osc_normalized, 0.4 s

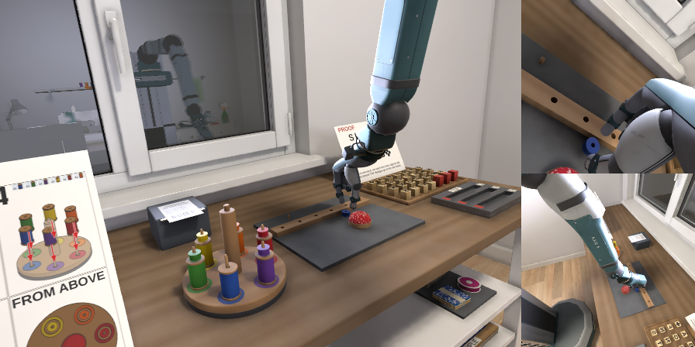R 633 -55 50, -1 0 -100, 99 -13 -1, 16, tips 15 26 124, 16 69 126, 6 43 74. Base. Camera 97 427 323, 87 -42 -26, -45 -89 -9

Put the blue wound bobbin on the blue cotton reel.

[-0.001, -0.008, -0.012, -0.008, -0.006, -0.007, 0.68, 0.000, 0.000, 0.000, 0.000, 0.000, 0.000, 0.000, 0.000, 0.000, 0.000, 0.000, 0.000]
